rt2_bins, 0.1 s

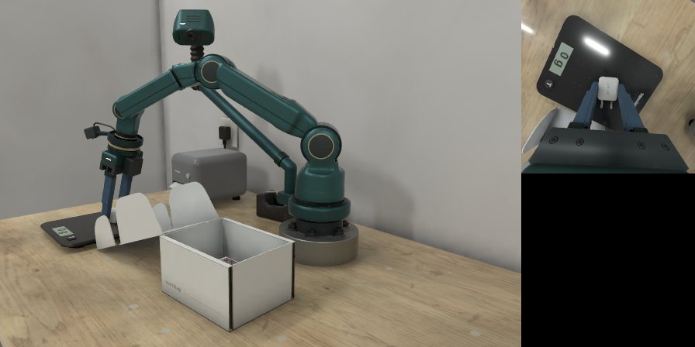R 242 -367 41, 11 -25 -96, -91 -42 0, 35. Camera 592 525 318, -64 -74 -21, -76 65 0

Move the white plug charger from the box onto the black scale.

0 128 128 128 128 128 128 178
